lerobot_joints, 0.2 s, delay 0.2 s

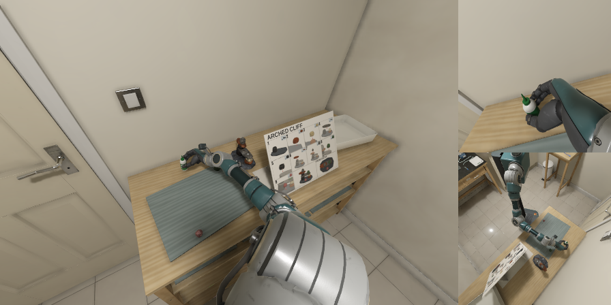R joints 7 39 11 71 76 -31 23, 609 -467 69, 62 57 -53, 68 -73 2, 25, tips 15 26 124, 24 66 125, 6 66 125, -11 43 56, -22 42 51. Torso joints 762. Base. Head -57 41. Camera 98 -77 671, 41 -63 -66, -84 -54 0
{"j1.pos": 7.3, "j2.pos": 39.2, "j3.pos": 10.7, "j4.pos": 70.7, "j5.pos": 76.2, "j6.pos": -30.7, "j7.pos": 23.5, "grip.pos": 26, "thumb_x.pos": 15.0, "thumb_y.pos": 25.9, "thumb_z.pos": 124.3, "index_x.pos": 23.6, "index_y.pos": 66.2, "index_z.pos": 125.0, "middle_x.pos": 6.3, "middle_y.pos": 65.7, "middle_z.pos": 125.1, "ring_x.pos": -10.5, "ring_y.pos": 43.2, "ring_z.pos": 55.7, "little_x.pos": -22.0, "little_y.pos": 41.9, "little_z.pos": 50.9, "t1.pos": 762.3, "forward.pos": 0.0, "left.pos": 0.0, "turn_left.pos": 0.0, "pan.pos": -57.3, "tilt.pos": 41.3}

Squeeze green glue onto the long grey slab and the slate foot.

{"j1.pos": 7.8, "j2.pos": 36.8, "j3.pos": 11.2, "j4.pos": 69.0, "j5.pos": 78.0, "j6.pos": -29.4, "j7.pos": 23.4, "grip.pos": 10, "thumb_x.pos": 14.9, "thumb_y.pos": 36.9, "thumb_z.pos": 122.3, "index_x.pos": 22.2, "index_y.pos": 60.1, "index_z.pos": 123.4, "middle_x.pos": 6.0, "middle_y.pos": 60.8, "middle_z.pos": 123.6, "ring_x.pos": -10.8, "ring_y.pos": 43.6, "ring_z.pos": 55.5, "little_x.pos": -21.5, "little_y.pos": 41.8, "little_z.pos": 51.0, "t1.pos": 762.4, "forward.pos": 0.1, "left.pos": -0.2, "turn_left.pos": 0.0, "pan.pos": -57.2, "tilt.pos": 41.2}
